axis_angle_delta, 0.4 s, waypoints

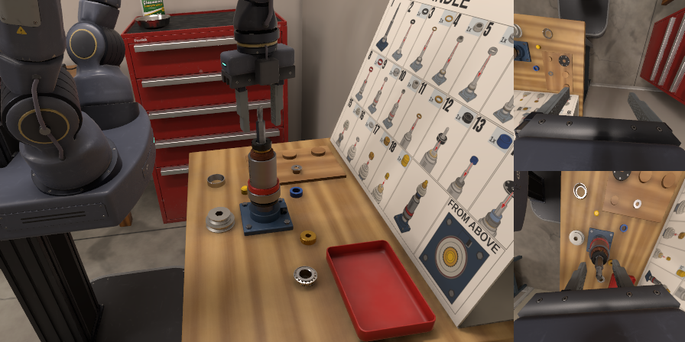R 414 -226 215, -1 0 -100, 96 26 -1, 48. L 452 185 342, 0 0 -100, 0 100 0, 110. Base. Camera 337 -831 481, 9 85 -52, 99 -14 -5

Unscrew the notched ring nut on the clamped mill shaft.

right position: 0.0 0.0 -3.6; rotation: 0.01 -0.02 -1.00 16.5
left position: 0.0 0.0 0.0; rotation: -0.05 -1.00 -0.06 0.1
base: 0.0 0.0 0.0
